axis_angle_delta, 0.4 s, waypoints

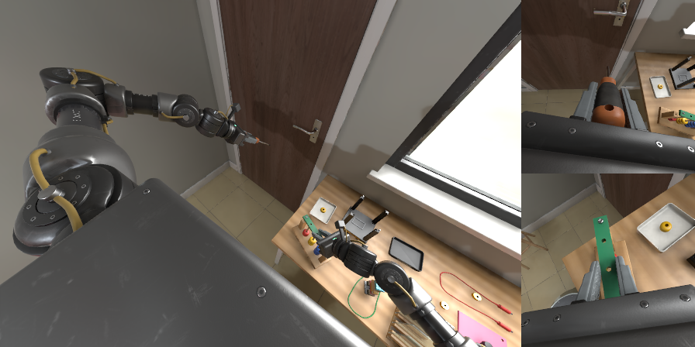R 454 -1 148, 34 60 -72, 87 -49 0, 23. L 552 415 382, 70 -25 -67, -34 -94 0, 32. Base. Camera 111 45 869, 50 36 -79, 59 -81 0

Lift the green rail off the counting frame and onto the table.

right position: 4.9 -5.7 -0.9; rotation: 0.01 -0.03 1.00 11.3; gripper: 1.7
left position: 0.0 0.0 0.0; rotation: -0.20 -0.98 0.01 0.1; gripper: 0.0
base: 0.0 0.0 0.0
